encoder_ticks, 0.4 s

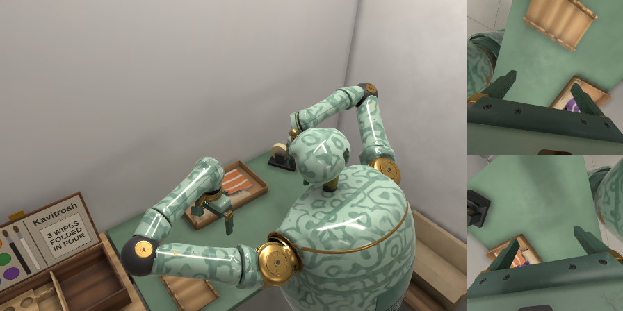R joints 135 44 -92 134 152 -107 54, 356 -149 196, 0 0 -100, -94 35 0, 110. L joints 137 57 -98 133 153 -112 32, 377 213 196, 0 -1 -100, 99 17 0, 110. Torso joints 200. Base. Camera -262 641 1087, 60 -49 -64, -65 -76 -4
3579,2549,999,3570,3783,825,2657,110,3610,2695,938,3561,3788,771,2409,110,200,0,0,2048

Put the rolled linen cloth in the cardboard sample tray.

done
